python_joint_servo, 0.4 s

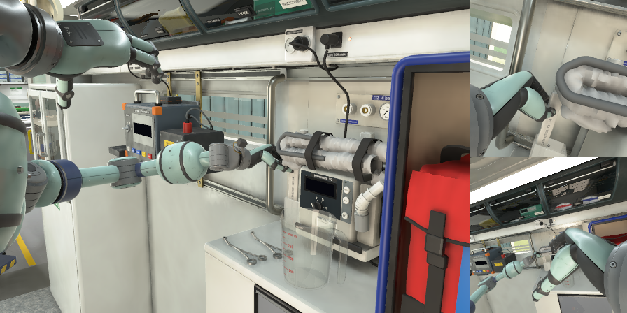R joints 82 21 -14 109 -88 83 -123, 411 -37 435, -25 81 -54, 76 51 42, 96, tips 15 -12 123, 21 106 124, 4 106 125, -13 107 122. L joints 57 75 -45 96 14 -56 119, 662 583 186, 87 2 -49, -20 -90 -39, 0, tips 16 -36 124, 16 -56 125, 6 -43 70, -10 -40 62. Torso joints 452. Camera 651 -528 436, -13 97 -19, 99 14 0
right.servo_j([1.424, 0.365, -0.239, 1.894, -1.532, 1.449, -2.148])
right.gripper.move(0.096)
right.move_thumb(0.015, -0.012, 0.123)
right.move_index(0.021, 0.106, 0.124)
right.move_middle(0.004, 0.106, 0.125)
right.move_ring(-0.013, 0.107, 0.122)
left.servo_j([1.002, 1.304, -0.787, 1.681, 0.242, -0.976, 2.081])
left.gripper.move(0.000)
left.move_thumb(0.016, -0.036, 0.124)
left.move_index(0.016, -0.056, 0.125)
left.move_middle(0.006, -0.043, 0.070)
left.move_ring(-0.010, -0.040, 0.062)
torso.move(0.452)

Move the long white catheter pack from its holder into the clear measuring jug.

left.servo_j([1.002, 1.305, -0.778, 1.701, 0.234, -1.027, 2.106])
left.move_thumb(0.016, -0.047, 0.120)
left.move_index(0.018, -0.045, 0.121)
left.move_middle(0.006, -0.044, 0.065)
left.move_ring(-0.010, -0.041, 0.057)
